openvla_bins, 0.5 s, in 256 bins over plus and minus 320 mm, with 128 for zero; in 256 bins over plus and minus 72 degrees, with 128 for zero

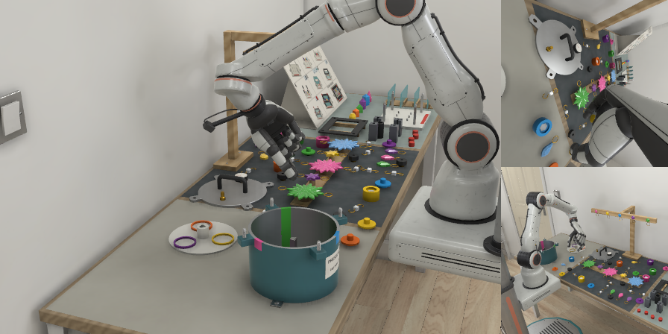R 104 12 1703, 56 83 0, 13 -9 99, 41, tips 21 23 176, 22 109 178, 9 62 105, -14 57 93, -30 55 84. Base. Camera 790, -3 -93 -37

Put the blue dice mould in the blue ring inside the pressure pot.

120 159 122 158 160 134 88 128 128 128 128 128 128 128 128 128 128 128 128 128 128 128 128 128 128
